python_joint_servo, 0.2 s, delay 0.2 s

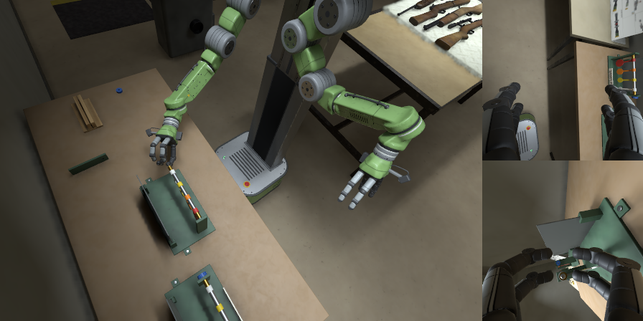R joints -13 -2 38 31 118 -38 81, 632 68 124, 69 70 -18, -23 -2 -97, 27, tips 19 -21 131, 18 21 131, -18 22 131, -18 -22 131. L joints 85 -37 77 77 65 -120 139, 218 589 260, 43 27 -86, 90 -13 41, 126, tips 18 74 147, 18 -74 147, -18 -74 147, -18 74 147. Torso joints 843. Base. Camera 758 541 948, -40 -33 -86, -78 62 12
right.servo_j([-0.234, -0.034, 0.655, 0.539, 2.058, -0.667, 1.412])
right.gripper.move(0.027)
right.move_thumb(0.019, -0.021, 0.131)
right.move_index(0.018, 0.021, 0.131)
right.move_middle(-0.018, 0.022, 0.131)
right.move_ring(-0.018, -0.022, 0.131)
left.servo_j([1.487, -0.644, 1.348, 1.342, 1.134, -2.086, 2.423])
left.gripper.move(0.126)
left.move_thumb(0.018, 0.074, 0.147)
left.move_index(0.018, -0.074, 0.147)
left.move_middle(-0.018, -0.074, 0.147)
left.move_ring(-0.018, 0.074, 0.147)
torso.move(0.843)
base.move(0.000, 0.000, 0.000)

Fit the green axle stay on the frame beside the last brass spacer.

right.servo_j([-0.194, -0.188, 0.856, 0.586, 1.696, -0.635, 1.365])
right.gripper.move(0.018)
right.move_thumb(0.019, -0.017, 0.129)
right.move_index(0.018, 0.015, 0.128)
right.move_middle(-0.018, 0.014, 0.128)
right.move_ring(-0.018, -0.015, 0.128)
left.servo_j([1.485, -0.643, 1.347, 1.342, 1.133, -2.085, 2.423])
